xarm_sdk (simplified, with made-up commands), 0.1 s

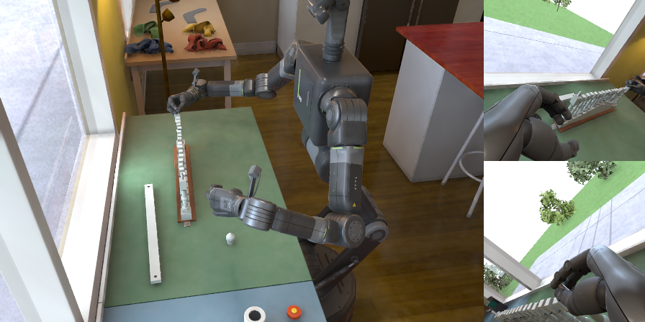R 495 -342 996, 3 100 -7, 100 -3 5, 0, tips 17 44 123, 28 51 124, 7 53 125, -10 40 59, -21 40 54. L 369 296 1076, -22 -84 -50, -97 25 -1, 30, tips 15 -25 124, 23 -69 125, 6 -69 125, -10 -40 66, -21 -39 59. Base. Camera 475 1252 1893, -13 -80 -59, -99 16 0
right.set_servo_cartesian([495.0, -341.9, 996.0, 145.3, -85.1, 122.9])
right.set_gripper_position(0)
right.move_thumb(17.1, 44.3, 123.0)
right.move_index(28.4, 51.4, 124.4)
right.move_middle(6.8, 53.0, 124.7)
right.move_ring(-9.8, 39.8, 59.4)
right.move_little(-21.2, 39.8, 54.0)
left.set_servo_cartesian([368.8, 295.6, 1076.0, -179.1, -59.9, -105.5])
left.set_gripper_position(263)
left.move_thumb(15.5, -24.6, 124.4)
left.move_index(23.5, -69.0, 125.1)
left.move_middle(5.9, -69.4, 125.1)
left.move_ring(-9.5, -40.0, 66.4)
left.move_little(-21.3, -39.2, 59.4)
base.move(0.0, 0.0, 0.0)

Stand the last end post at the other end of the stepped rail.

right.set_servo_cartesian([493.9, -343.6, 979.9, 165.1, -85.3, 103.2])
right.move_thumb(20.7, 76.8, 104.1)
right.move_index(20.0, 37.8, 117.4)
right.move_middle(4.7, 34.1, 114.0)
right.move_ring(-9.8, 40.9, 57.2)
right.move_little(-20.9, 40.0, 53.3)
left.set_servo_cartesian([370.4, 294.0, 1076.2, -179.3, -59.9, -105.4])
left.set_gripper_position(258)
left.move_thumb(15.7, -25.2, 124.4)
left.move_index(23.5, -69.1, 125.1)
left.move_middle(5.0, -69.3, 125.6)
left.move_little(-21.2, -39.2, 59.5)
base.move(-0.1, 0.0, 0.0)
